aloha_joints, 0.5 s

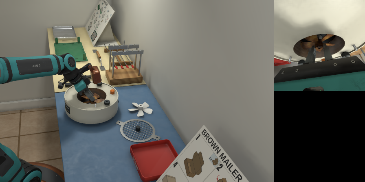R joints -63 -26 134 -29 51 58, 317 323 78, 51 18 -84, -33 94 0, 25. Camera 504 -803 837, 2 85 -53, 100 2 8
[-1.102, -0.452, 2.339, -0.498, 0.888, 1.009, 0.23]

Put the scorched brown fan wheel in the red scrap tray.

[-1.012, -0.485, 2.252, -0.427, 0.964, 0.858, 0.14]
